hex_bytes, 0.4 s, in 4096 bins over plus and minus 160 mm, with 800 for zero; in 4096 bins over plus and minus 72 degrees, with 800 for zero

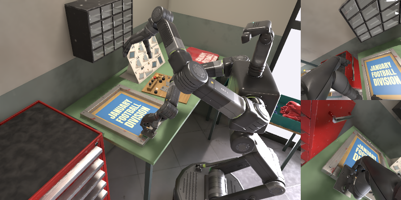R 30 932 907, 0 100 0, -86 0 51, 0, tips 17 34 107, 19 55 108, 6 44 67, -10 42 60, -21 41 54. L -35 500 992, 0 100 0, 98 0 -19, 96, tips 15 12 123, 21 -106 124, 4 -106 125, -13 -107 122, -28 -104 102. Base. Camera 975, 3 61 79, 100 -5 0

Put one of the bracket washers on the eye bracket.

800800800800800800EA18007D18007F48537FF8007FF8118017FF8117FD800813800800800800800800000800800800800800800800800800800800800800800800800800800
